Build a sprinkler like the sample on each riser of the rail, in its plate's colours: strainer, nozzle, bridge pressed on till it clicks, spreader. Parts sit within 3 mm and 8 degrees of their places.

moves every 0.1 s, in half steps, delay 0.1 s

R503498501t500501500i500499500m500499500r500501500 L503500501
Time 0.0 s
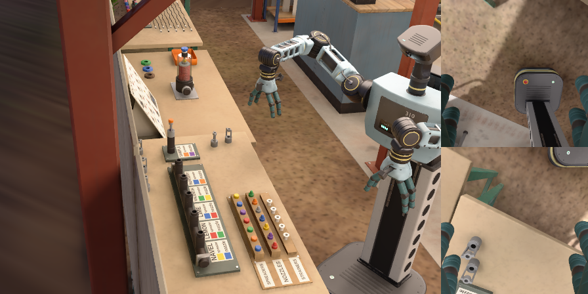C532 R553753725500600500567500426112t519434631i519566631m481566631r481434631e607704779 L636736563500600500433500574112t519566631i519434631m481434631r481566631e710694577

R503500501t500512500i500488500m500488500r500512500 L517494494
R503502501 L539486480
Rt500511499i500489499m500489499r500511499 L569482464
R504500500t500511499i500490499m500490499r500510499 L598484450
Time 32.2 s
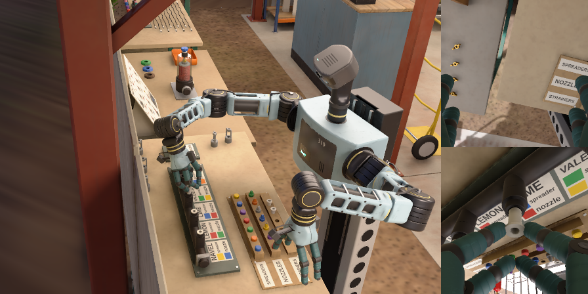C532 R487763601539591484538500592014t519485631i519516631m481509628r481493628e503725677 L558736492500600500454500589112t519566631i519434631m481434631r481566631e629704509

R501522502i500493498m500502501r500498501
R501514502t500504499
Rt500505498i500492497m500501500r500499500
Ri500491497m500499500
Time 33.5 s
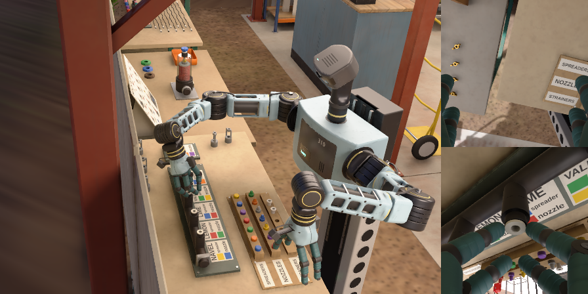C532 R487768601539591484538500592020t519482631i519519631m481513629r481489629e503727677 L558736492500600500454500589112t519566631i519434631m481434631r481566631e629704509

R511482503t500498500i500501500r500493501
R522468504m500504501r500496501
R554470508
R584482511501500502500i500499500
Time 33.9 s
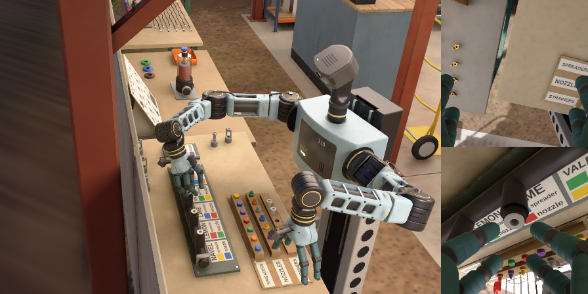C532 R488766601539591484538500592028t519479631i519523631m481520631r481480631e503726678 L558736492500600500454500589112t519566631i519434631m481434631r481566631e629704509

R613496514502500504500r500499500
R627506515502500504500
R635512518502500504500
R637516517502500504500
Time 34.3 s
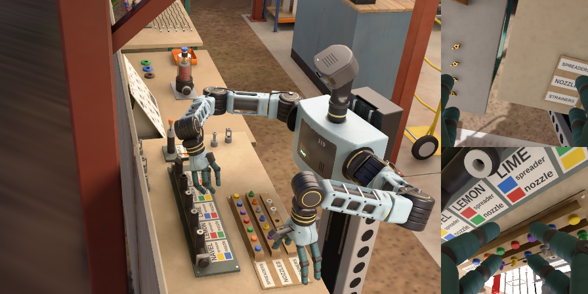C532 R505764603537592485539500592027t519479631i519522631m481521631r481479631e503726685 L558736492500600500454500589112t519566631i519434631m481434631r481566631e629704509

R637518517502500504500e502498517
R637518517
R636520515501498502500
R636524515501498502500
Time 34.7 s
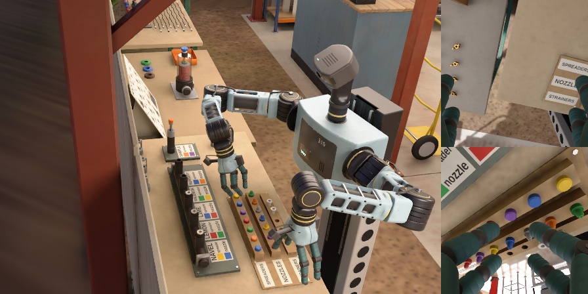C532 R528767605534593486539500592027t519479631i519522631m481521631r481479631e503726689 L558736492500600500454500589112t519566631i519434631m481434631r481566631e629704509

R633528513502500504500
R625534512
R598542508
R569546503
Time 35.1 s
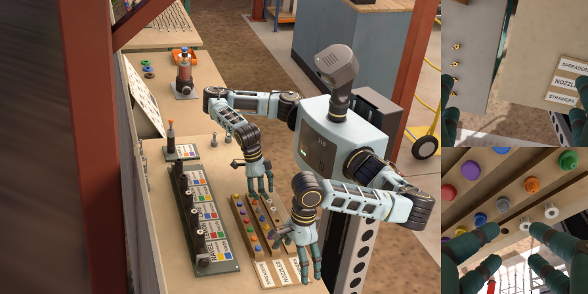C532 R550772607531594487539500592027t519479631i519522631m481521631r481479631e503727685 L558736492500600500454500589112t519566631i519434631m481434631r481566631e629704509

R537534501
R516518501
R506504504500500500500
R502500504
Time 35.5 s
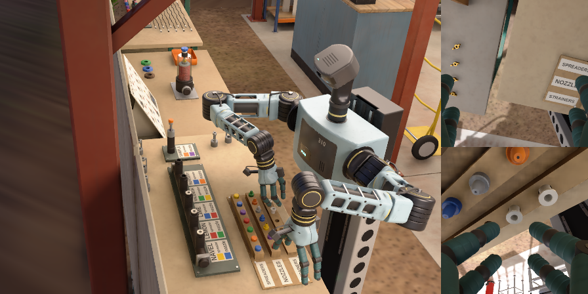C532 R558778607532594487539500592027t519479631i519522631m481521631r481479631e503729680 L558736492500600500454500589112t519566631i519434631m481434631r481566631e629704509

hold
R503502501
R508518498
R516534496
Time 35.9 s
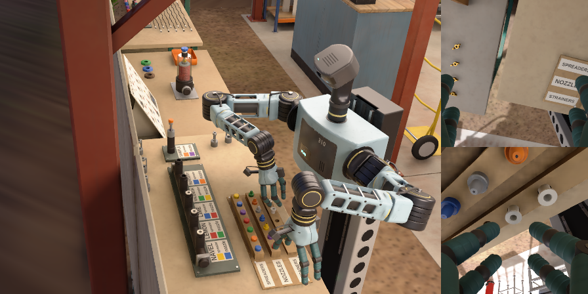C532 R559778607532594487539500592027t519479631i519522631m481521631r481479631e503729680 L558736492500600500454500589112t519566631i519434631m481434631r481566631e629704509

R516542496
R512538498
R504526500
hold
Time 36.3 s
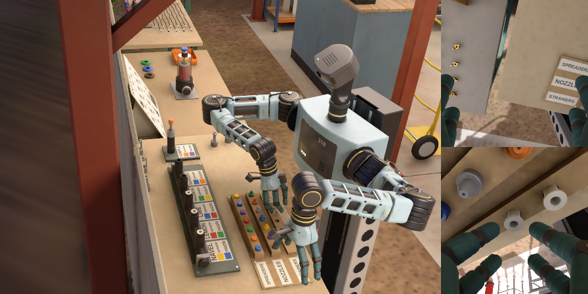C532 R561784606532594487539500592027t519479631i519522631m481521631r481479631e503732678 L558736492500600500454500589112t519566631i519434631m481434631r481566631e629704509

hold
Rt500505500i500496500m500495500r500505500
hold
Rt500505500i500496500m500495500
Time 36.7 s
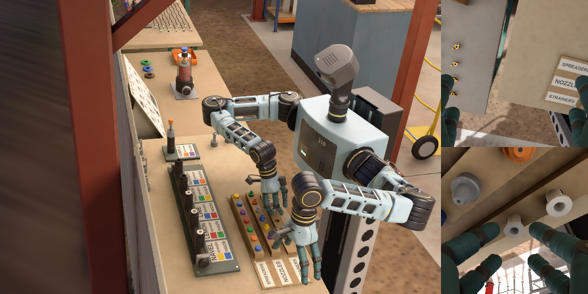C532 R561786606532594487539500592025t519480631i519521631m481521631r481479631e503733678 L558736492500600500454500589112t519566631i519434631m481434631r481566631e629704509

Rt500504500i500496500m500496500r500504500
Rt500501500i500499500m500499500r500501500
Rt500505498i500492497m500492497r500508497
Rt500510496i500485494m500486494r500514494
